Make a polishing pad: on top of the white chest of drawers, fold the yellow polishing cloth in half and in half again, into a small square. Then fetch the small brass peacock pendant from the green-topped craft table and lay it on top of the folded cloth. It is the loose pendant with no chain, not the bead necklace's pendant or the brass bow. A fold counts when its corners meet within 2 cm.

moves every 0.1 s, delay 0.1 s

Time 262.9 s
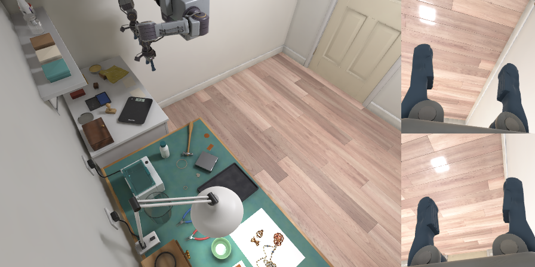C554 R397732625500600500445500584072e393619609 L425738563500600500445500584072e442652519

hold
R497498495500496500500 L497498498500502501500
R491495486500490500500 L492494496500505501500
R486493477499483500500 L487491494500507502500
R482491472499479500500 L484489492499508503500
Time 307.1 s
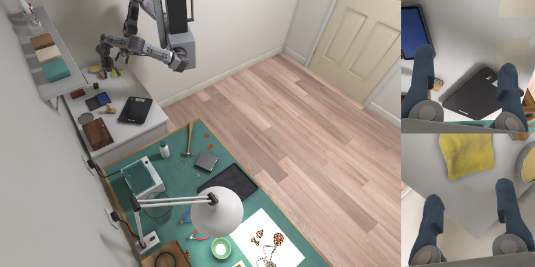C554 R361759607453587486416451475059e404666649 L364747550500600500597500524070e419682536

R478478510507502476506
R478479510507502476500
R478479510507502476505
R479480509506502477500
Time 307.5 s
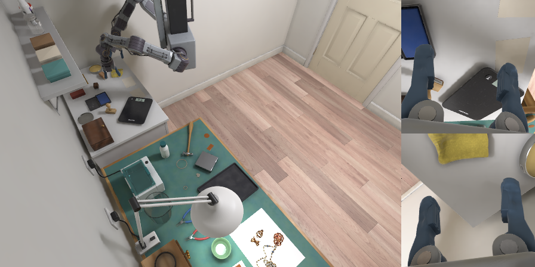C554 R354752611477597493406476475069e404667651 L364747550500600500597500524070e419682536

R481481508506502479500
R487486505504501485500
hold
hold
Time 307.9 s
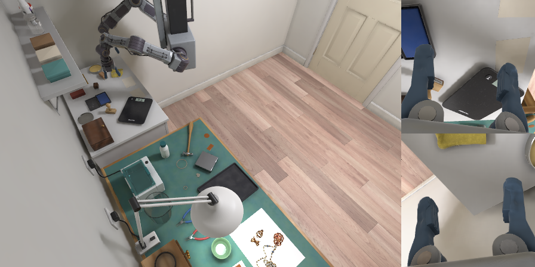C554 R348747613498600499403498476072e401670644 L364747550500600500597500524070e419682536

hold
hold
hold
L498508505505500501500
L496516511510500502500
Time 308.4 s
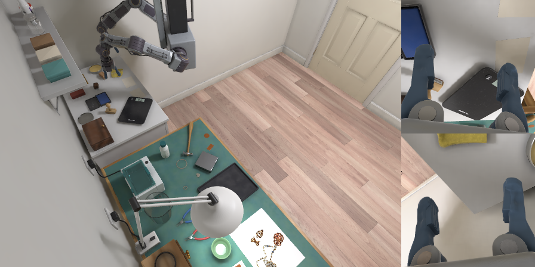C554 R348746613500600500403500475072e400671643 L364747550500600500597500524070e419682536

L493525517515500504500
L492530521519501505500
L491533523521501505500
L491534524522501505500
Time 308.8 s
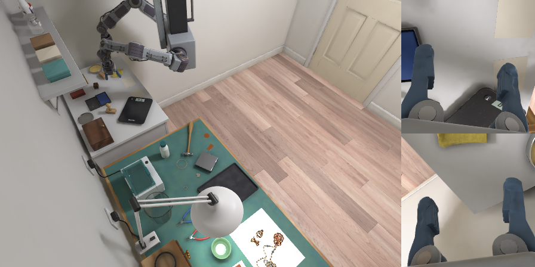C554 R348746613500600500403500475072e400671643 L362754555497599516597499523070e418686530

L491533524522501506500
L491533524522501506500
L491533524522501506500
L491533523522501506500
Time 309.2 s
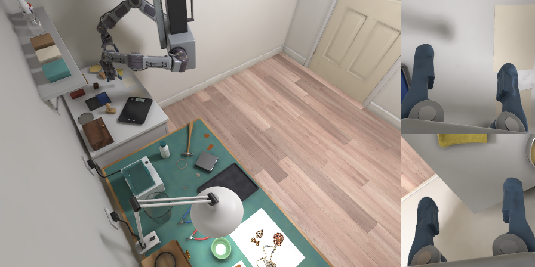C554 R348746613500600500403500476072e400671643 L359765563493592538598499522070e416696521

L491531522521501505500
L492528518518501505500
L494519513513500504500
hold
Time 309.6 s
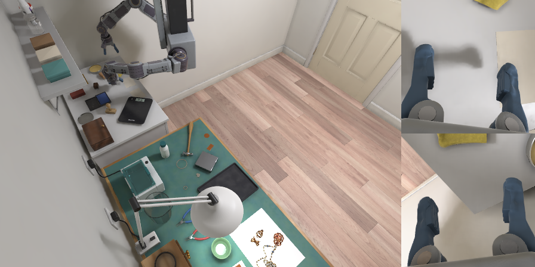C554 R348746613500600500403500476072e400671643 L357774570489582557598499520070e415708516

hold
hold
hold
R499501504 L498498506495501499492
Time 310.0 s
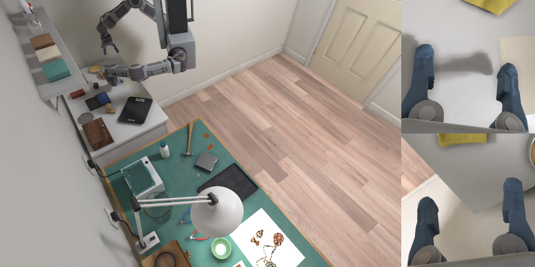C554 R348746613500600500403500476072e400671643 L356776571488579560598500520070e416711515

R499502509500499500500 L495496512490501498480
R498503513 L492494519486502497500
R498503516 L491493522484502496470
R498504516500498500500 L491492523482502496500
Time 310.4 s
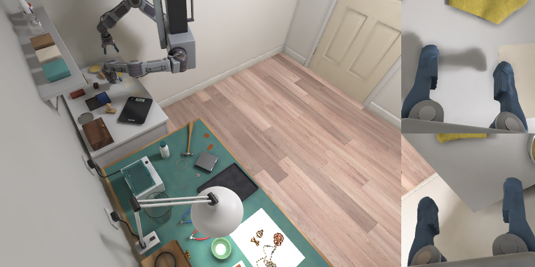C554 R348747616500600500403500475072e400671644 L355775575490585552598500519056e413709521

R498504516 L491492523481501496474
R498504516500498500500 L490492523481501497500
R498504516500498500500 L490494524482501497489
R498503512 L491501524486501498500
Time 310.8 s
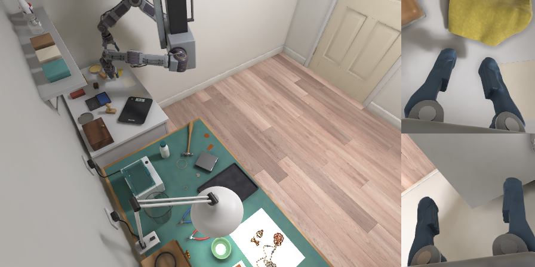C554 R347748621500600499404500473072e400671647 L352773581495594535598499518024e410705540

R498502509 L493509524491501499500e503516547
L495514519495501500500e503511525
L498517512e501506509
L499515506e500503501
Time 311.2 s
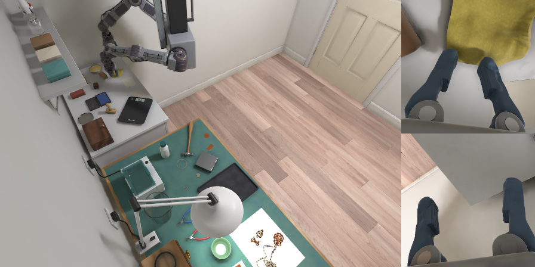C554 R347749624500600500404500472072e400671648 L350775588496597525599499517023e411709557

L500513503
L500509501
L500505500
hold
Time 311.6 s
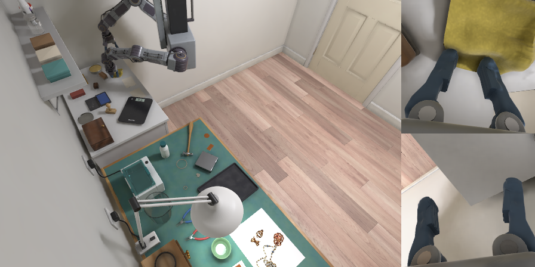C554 R347749624500600500404500472072e400671649 L349778589496597524599500516023e411710558

hold
L501504500500500500490
L500505500500500500490
L501505500500500500490
L501504500500500499492
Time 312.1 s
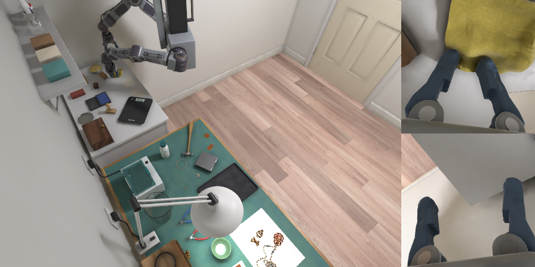C554 R346749624500600500404500472072e400671649 L349779589496597524599500517017e411710557

L502504500500500499494
L502504500500500499495
hold
hold
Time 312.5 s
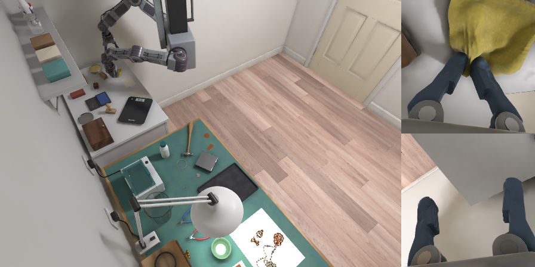C554 R346749624500600500404500472072e400671649 L349779589496597524599500517002e411710558

hold
L501501500
L501494500
L501485500
L503474500
L505465500
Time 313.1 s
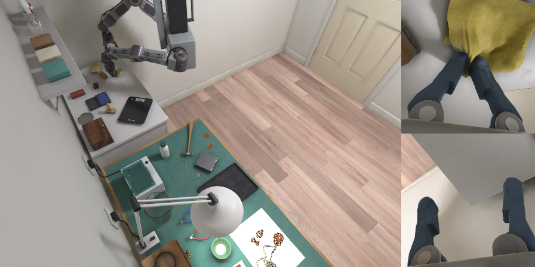C554 R347749624500600500404500472072e400671649 L350777589496597524599499517002e411709558

L511461500
L515459499
L518458499
L520458499
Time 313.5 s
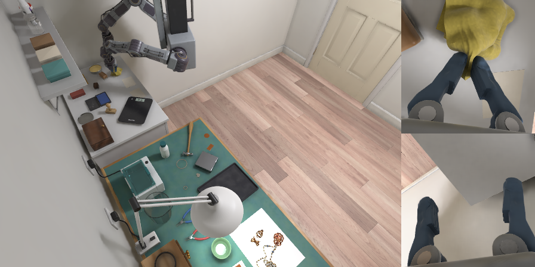C554 R347749624500600500404500472072e400671649 L353765589496597524599500517002e412699555

L519461499
L517466499
L511477500
hold
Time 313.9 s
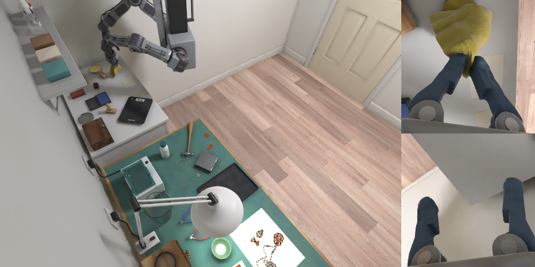C554 R347749624500600499404500472072e400671649 L358753589496597524599500517002e416687550

hold
L501499500
hold
hold
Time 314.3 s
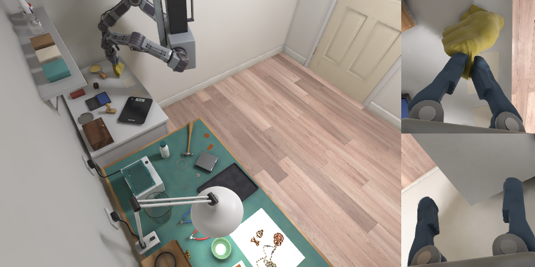C554 R347749624500600500404500472072e400671649 L359751589496597524599499517002e417684549

hold
hold
hold
hold
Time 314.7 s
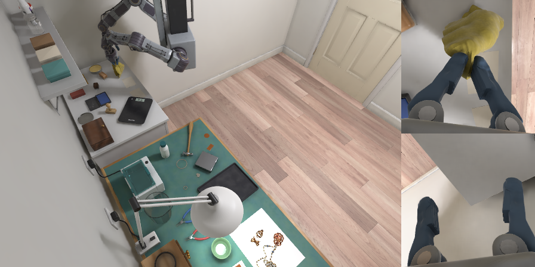C554 R347749624500600500404500472072e400671649 L359751589497597524599499517002e417684549

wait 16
R500498500 L500498500
R500494500e498495502 L500494500e500493498
R500486500e498488502 L500486500e500485498
R500477500e498479502 L500477500e500476499
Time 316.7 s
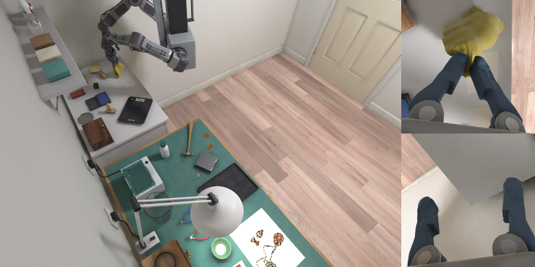C554 R347749624500600500404500472072e400670649 L359751589497597524599499517002e417684549

R500469500e501472500 L500469500e501471499
R500466500e502469500 L500466500e502468500
R500466500e502469499 L500466500e501469500
R500469500e501470500 L500469500e501470499
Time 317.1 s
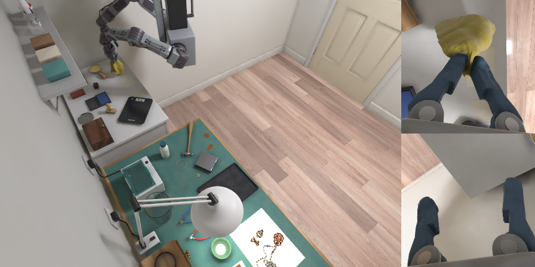C554 R347740624500600500404500472072e400663649 L359742589496597524599500517002e418676549

R500471500e500471500 L500470500e500471499
R500472500e500471500 L500472500e500471499
R500472500e499472500 L500472500e500471499
R500472500e499472500 L500472500e500471499
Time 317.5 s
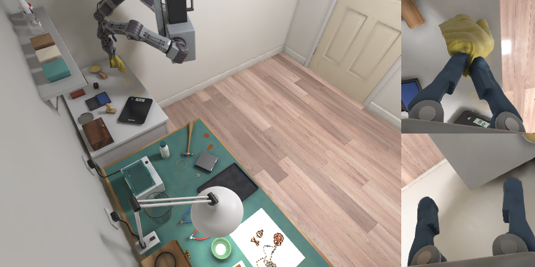C554 R347730624500600500404500472072e400653649 L359732589496597524599499517002e418667549

R500475500e498473500 L500475500e499473499
R500482500e498478500 L500482500e498478498
hold
hold
